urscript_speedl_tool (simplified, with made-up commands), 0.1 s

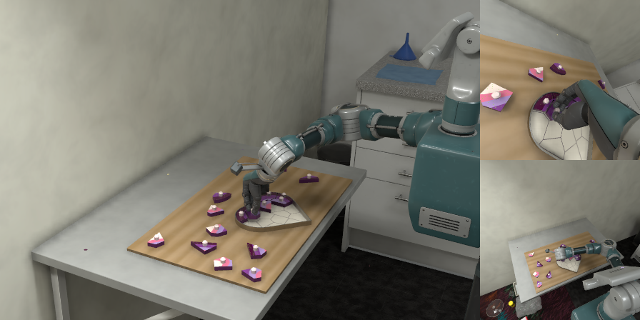R 51 803 1479, 1 100 -1, -38 2 92, 6, tips 15 36 124, 24 57 125, 7 57 125, -10 43 56, -22 42 51. Base. Camera 849, 1 41 91, 100 -2 0

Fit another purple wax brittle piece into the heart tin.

speedl(in_tool([0.012, 0.010, 0.021, 0.00, 0.00, 0.00]), a=5)
rq_move(255)
set_thumb([0.000, 0.000, 0.000])
set_index([0.000, 0.000, 0.000])
set_middle([0.000, 0.000, 0.000])
set_ring([0.000, 0.000, 0.000])
set_little([0.000, 0.000, 0.000])
set_base([0.000, 0.000, 0.00])
